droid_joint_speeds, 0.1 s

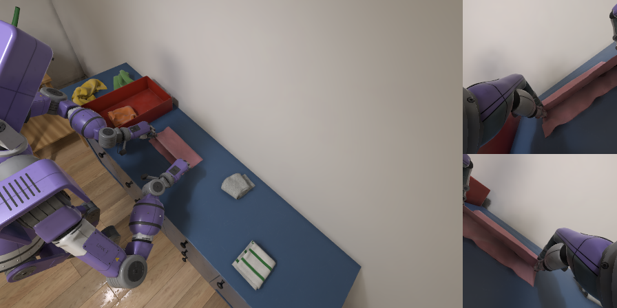R joints 29 50 -29 120 -13 -40 62, 523 -214 32, 55 6 -84, 83 9 55, 0, tips 14 41 126, 16 54 126, 7 45 63, -10 43 56. L joints 75 35 -86 114 -21 -70 88, 531 20 37, 55 -10 -83, -82 13 -56, 0, tips 15 -40 126, 17 -53 126, 7 -45 62, -10 -43 56. Torso joints 420. Base. Camera 180 -614 1000, 49 26 -83, 67 -73 16

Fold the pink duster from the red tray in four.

[-0.08, 0.00, 0.03, 0.00, -0.06, 0.04, 0.04, 1.00, 0.000, 0.000, 0.000, 0.000, 0.000, 0.000, 0.000, 0.000, 0.000, 0.000, 0.000, 0.000, -0.05, -0.01, -0.01, -0.02, -0.06, 0.01, 0.03, 1.00, 0.000, 0.000, 0.000, 0.000, 0.000, 0.000, 0.000, 0.000, 0.000, 0.000, 0.000, 0.000, -0.001, 0.000, 0.000, 0.00]
